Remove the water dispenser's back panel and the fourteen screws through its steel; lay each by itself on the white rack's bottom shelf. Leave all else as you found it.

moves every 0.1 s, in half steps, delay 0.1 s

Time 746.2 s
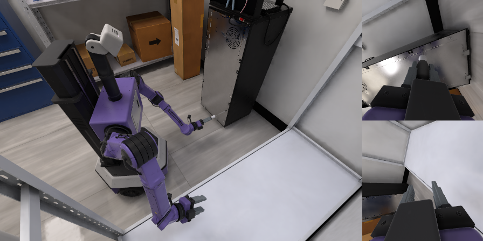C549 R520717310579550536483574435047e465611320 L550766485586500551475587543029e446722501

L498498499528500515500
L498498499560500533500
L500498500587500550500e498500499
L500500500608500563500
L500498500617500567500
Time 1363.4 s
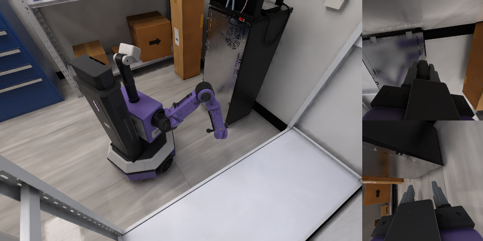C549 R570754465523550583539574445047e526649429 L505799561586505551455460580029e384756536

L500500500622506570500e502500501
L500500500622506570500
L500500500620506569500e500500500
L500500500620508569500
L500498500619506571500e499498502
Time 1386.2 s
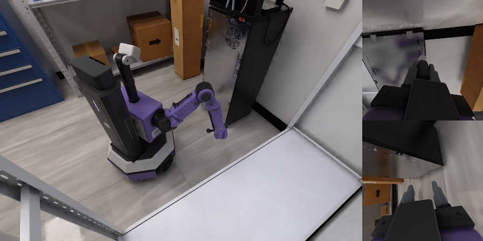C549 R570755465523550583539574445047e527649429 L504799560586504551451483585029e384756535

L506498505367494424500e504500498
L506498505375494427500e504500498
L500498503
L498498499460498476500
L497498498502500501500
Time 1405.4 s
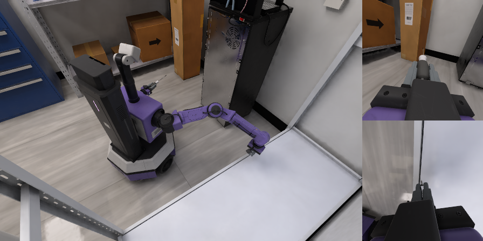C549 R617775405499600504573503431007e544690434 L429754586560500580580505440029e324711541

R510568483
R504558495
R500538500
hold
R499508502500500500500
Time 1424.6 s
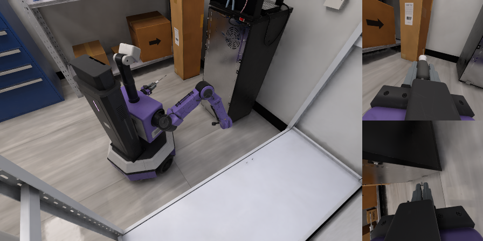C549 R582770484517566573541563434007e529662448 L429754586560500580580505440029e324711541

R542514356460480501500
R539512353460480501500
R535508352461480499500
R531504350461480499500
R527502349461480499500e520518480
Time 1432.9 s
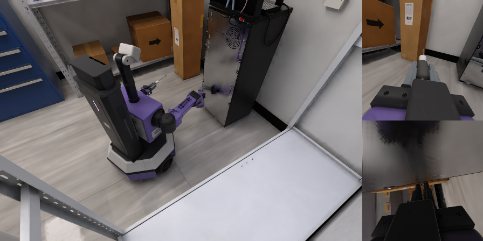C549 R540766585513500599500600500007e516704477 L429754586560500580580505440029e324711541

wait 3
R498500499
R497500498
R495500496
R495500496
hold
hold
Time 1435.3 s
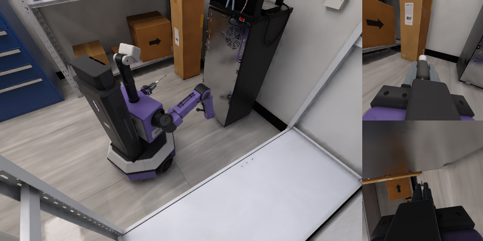C549 R550773537498536593517592465007e527678463 L429754586560500580580505440029e324711541

R558518357464484489500
R557516356464484489500
R554514354465482487500
R552512353465482487500
R549510350465482487500
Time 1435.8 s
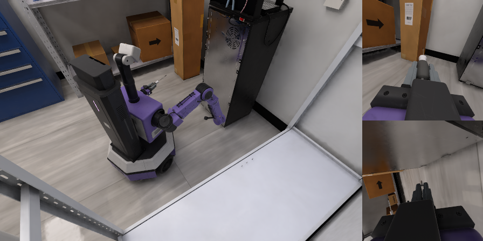C549 R561777509492557582529580448007e530671456 L429754586560500580580505440029e324711541

R547508349465484490500
R543504348465484490500
R541502347465484490500
R537498346467484488500
R535498345467484488500
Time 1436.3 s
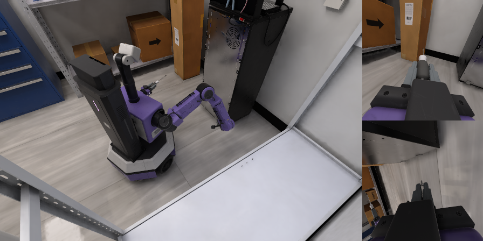C549 R570778480489574566542564435007e530667452 L429754586560500580580505440029e324711541

R532494343467484488500
R529492343467484488500
R526488344467484488500e506490477
R525486343467484488500e508492476
R523484342467484488500e509494474
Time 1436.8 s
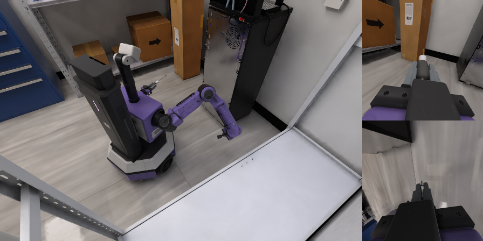C549 R576777449489588547553545428007e532666448 L429754586560500580580505440029e324711541

R522484343467484488500e509498477
R520484342467484488500e512502477
R520484342468484489500e513504475
R520482342468484489500e514508473
R522482343468484489500e515510472
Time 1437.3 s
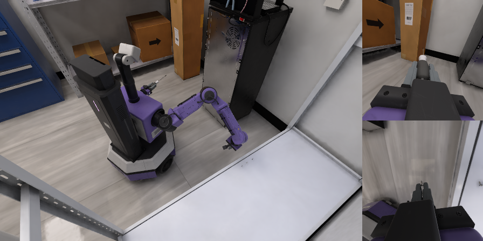C549 R580774421492596528563527427007e534665442 L429754586560500580580505440029e324711541

R522482343467486488500e517512470
R521486345468486489500e519516467
R519512361470488491500e525526459
R515542383474488491500e529540459
R510568421e528548464
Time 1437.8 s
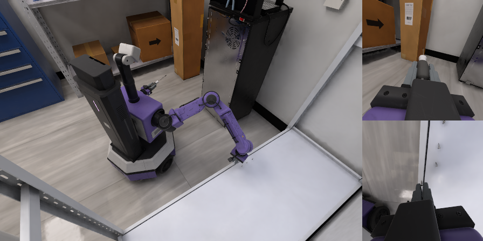C549 R584772389498600506572506431007e538668436 L429754586560500580580505440029e324711541

R506576457e524548473
R503568482e518540481
R502556494e512530487
R501536498498500499500
hold
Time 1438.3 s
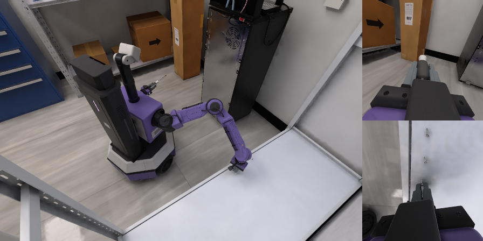C549 R585785381500600500574500433007e542676430 L429754586560500580580505440029e324711541

hold
hold
hold
R500500500500500500516
hold
hold
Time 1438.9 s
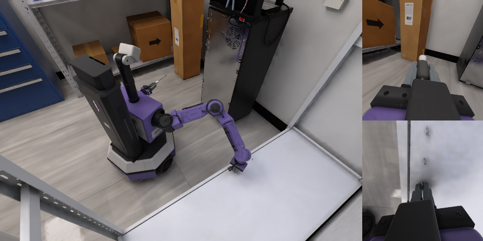C549 R586787381500600500574500433023e543678430 L429754586560500580580505440029e324711541

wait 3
R499498502 L500498500
R499492502e500490500 L500490500e498494499
R500482500e500480500 L500480500e498484499
R500470500e501470498 L500470500e498472499
R500458500e501458498 L500460500e500460500
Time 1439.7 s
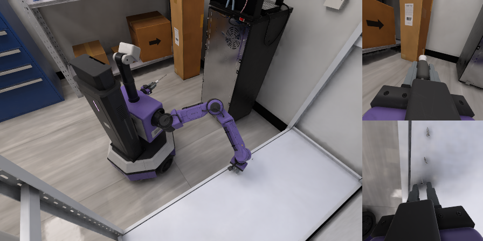C549 R586785382500600500574500433023e543676430 L429752586560500580580505440029e324710541

R500448500e500448500 L500448500e500450500
R500436500e499440502 L500438500e498440499
R500428500e498434503 L500428500e497432498
R500428500e498434503 L500428500e498432499
R500434500e499436502 L500432500e498434499
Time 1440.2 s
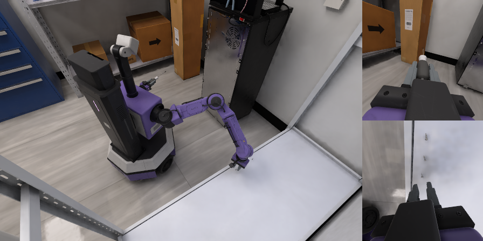C549 R586773382500600500574500433023e543666430 L429741586560500580580505440029e323700541

R500436500e500438500 L500434500e500436500
R500438500e500440500 L500436500e500438500
R500442500e500442500 L500440500e500442500
R500442500e500442500 L500442500e500442500
R500442500e500442500 L500440500e500442500
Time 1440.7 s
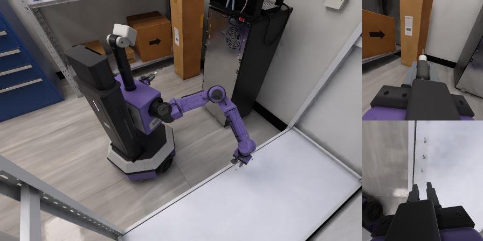C549 R586761382500600500574500433023e542654430 L429728586560500580580505440029e323687541

R500442500e500442500 L500442500e500442500
R500440500e500442500 L500440500e500442500
R500444500e500444500 L500444500e500444500
R500446500e501444498 L500446500e500446500
R500444500e501444498 L500444500e500444500
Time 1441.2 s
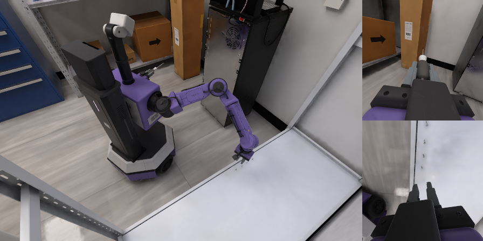C549 R586750382500600500574500433023e542642430 L429717586560500580580505440029e323676541

R500442500e501442498 L500442500e500442500
R500438500e500440500 L500438500e500438500
R500440500e500440500 L500440500e500440500
R500440500e500440500 L500438500e500440500
R500442500e500442500 L500440500e500440500
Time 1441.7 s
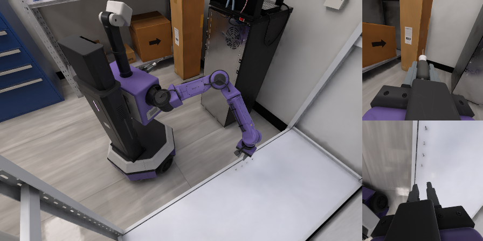C549 R586739382500600500574500433023e542630430 L429706586560500580580505440029e323664541

R500442500e501442498 L500442500e500442500
R500442500e501442498 L500442500e500440500
R500440500e501440498 L500440500e500440500
R498444499e501442498 L500442500e500442500
R498450499e502446497 L500450500e502446501
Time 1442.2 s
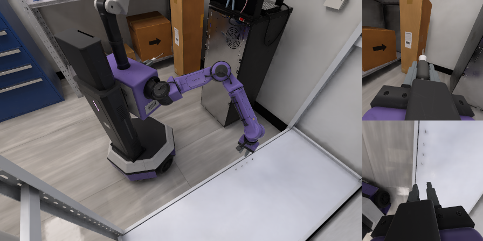C549 R586726382500600500574500433023e542619430 L429693586560500580580505440029e323652541

R500462500e502458497 L500462500e502458501
R500474500e502472497 L500474500
hold
R500492500
hold
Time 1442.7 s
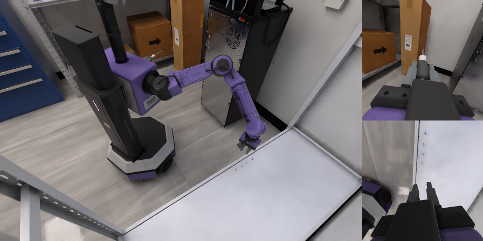C549 R585720381500600500574500433023e543611429 L429687586560500580580505440029e324645541

hold
hold
R500500507503500500500
R501502547508504496500
R500504596515508493500
R502506634520512490500e479464539 L500498500
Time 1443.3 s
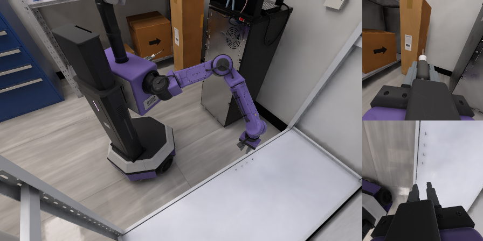C549 R586720383500600501574500432023e543610430 L429687586560500580580505440029e324645541

R500506650523514489500
R501506656525514489500
R500506658525514489500
R500506658527514487500e479470526
R498506656525516489500e480472520
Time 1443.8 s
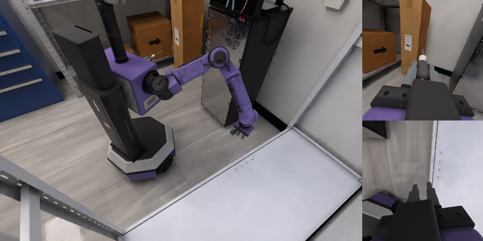C549 R586721411509598515568506427023e538604438 L429687586560500580580505440029e324644541

R498504656525516489500
R497502655525514489500
R495500657527514487500
R494500656527514487500
R492498655527514487500
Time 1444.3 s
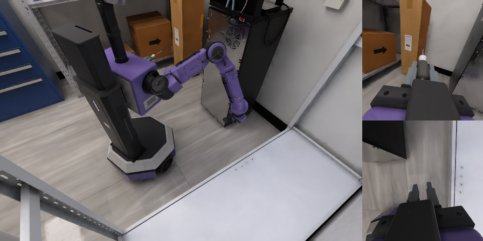C549 R585722443519593531561513422023e535599442 L429687586560500580580505440029e324644541

R492496655525514489500
R489496655525514489500
R489496655525514489500
R488496654527514487500
R489496649527514487500
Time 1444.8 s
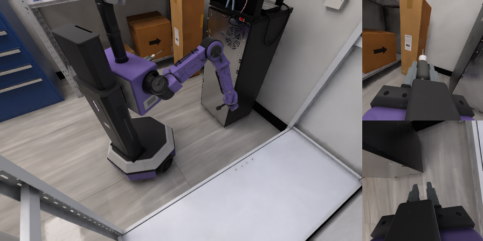C549 R584722474530585544554523419023e531599449 L429687586560500580580505440029e324644541

R491496636524514488500
R491496615520512490500
R494498577
R497498542
hold
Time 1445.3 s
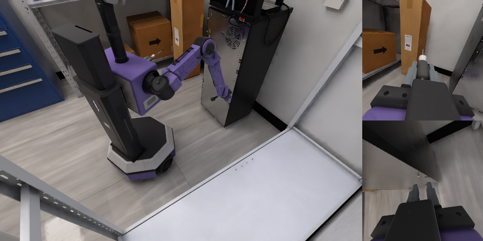C549 R581721499540575552549531418023e524604463 L429687586560500580580505440029e324644541

hold
hold
hold
R512520514
R523540529
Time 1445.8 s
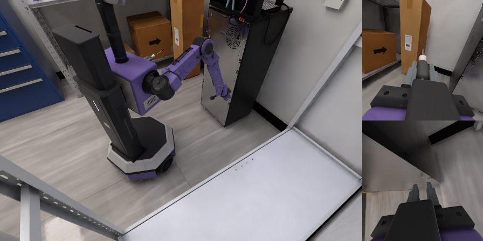C549 R581721501541574553549531419023e524605464 L429687586560500580580505440029e324644541

R527550534
R525544530
R516530522
R511518513
hold
